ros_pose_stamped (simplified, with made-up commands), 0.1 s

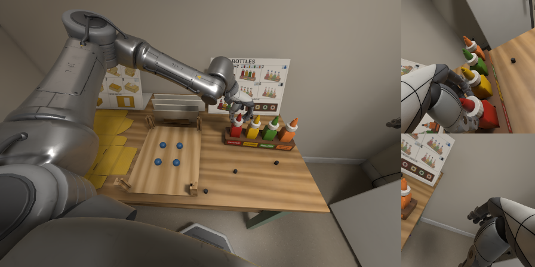R 538 -439 247, 0 0 -100, 100 0 0, 104, tips 9 -10 133, 25 112 135, 6 113 135, -11 113 131. L 592 12 135, 0 2 -100, -53 84 2, 34, tips 14 -24 134, 25 -75 135, 6 -73 135, -11 -47 60. Base. Camera 128 25 533, 62 22 -75, 33 -94 0
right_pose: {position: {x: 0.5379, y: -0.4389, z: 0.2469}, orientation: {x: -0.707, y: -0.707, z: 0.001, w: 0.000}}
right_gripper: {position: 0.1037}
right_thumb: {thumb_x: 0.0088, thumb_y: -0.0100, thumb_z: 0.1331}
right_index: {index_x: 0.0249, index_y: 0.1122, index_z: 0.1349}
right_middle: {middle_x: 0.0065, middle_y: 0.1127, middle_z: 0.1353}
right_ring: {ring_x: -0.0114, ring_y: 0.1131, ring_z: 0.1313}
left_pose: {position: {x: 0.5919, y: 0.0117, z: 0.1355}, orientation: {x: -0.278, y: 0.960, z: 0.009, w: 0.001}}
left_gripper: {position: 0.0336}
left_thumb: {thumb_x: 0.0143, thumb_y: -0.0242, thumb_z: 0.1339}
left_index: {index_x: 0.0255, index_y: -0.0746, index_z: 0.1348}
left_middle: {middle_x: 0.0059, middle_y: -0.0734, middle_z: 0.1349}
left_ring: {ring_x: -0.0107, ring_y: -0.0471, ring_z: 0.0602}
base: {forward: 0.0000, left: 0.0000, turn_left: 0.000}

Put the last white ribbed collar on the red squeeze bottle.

right_pose: {position: {x: 0.5382, y: -0.4397, z: 0.2470}, orientation: {x: -0.707, y: -0.707, z: 0.001, w: 0.001}}
right_middle: {middle_x: 0.0065, middle_y: 0.1127, middle_z: 0.1354}
left_pose: {position: {x: 0.5940, y: 0.0113, z: 0.1347}, orientation: {x: -0.119, y: 0.993, z: 0.003, w: -0.002}}
left_gripper: {position: 0.0191}
left_thumb: {thumb_x: 0.0162, thumb_y: -0.0439, thumb_z: 0.1297}
left_index: {index_x: 0.0245, index_y: -0.0636, index_z: 0.1328}
left_middle: {middle_x: 0.0064, middle_y: -0.0653, middle_z: 0.1325}
left_ring: {ring_x: -0.0107, ring_y: -0.0464, ring_z: 0.0603}
